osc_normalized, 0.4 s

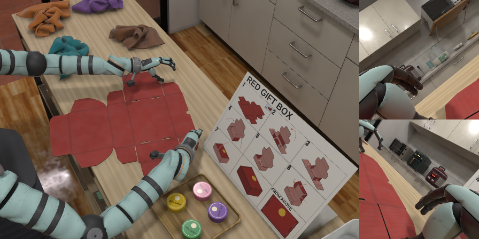R 657 -211 877, 31 38 -87, 80 39 46, 52, tips 13 7 105, 18 72 105, 4 72 105. L 757 130 882, 61 -26 -75, -76 7 -64, 51, tips 12 -8 105, 18 -72 105, 4 -72 105. Base. Camera 209 -909 1897, 34 59 -74, 87 -50 0

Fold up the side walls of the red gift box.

[0.018, 0.053, 0.004, 0.018, -0.024, 0.001, -0.33, 0.000, 0.000, 0.000, 0.000, 0.000, 0.000, 0.000, 0.000, 0.000, -0.126, 0.060, -0.003, 0.009, 0.045, -0.043, -0.31, 0.000, 0.000, 0.000, 0.000, 0.000, 0.000, 0.000, 0.000, 0.000, 0.000, 0.000, 0.000]
